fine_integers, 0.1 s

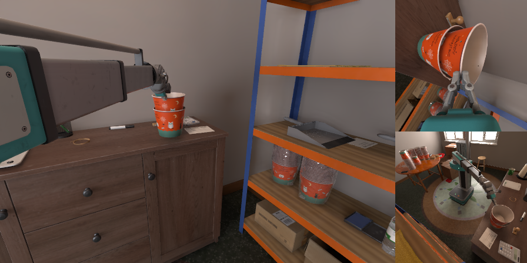R 613 867 208, 46 70 -55, 30 46 84, 2. Camera 309 7 347, 46 83 -32, 88 -48 1
61319,86747,20813,7239,24440,13189,212

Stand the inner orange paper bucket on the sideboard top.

61351,86789,21863,7244,24452,13173,0
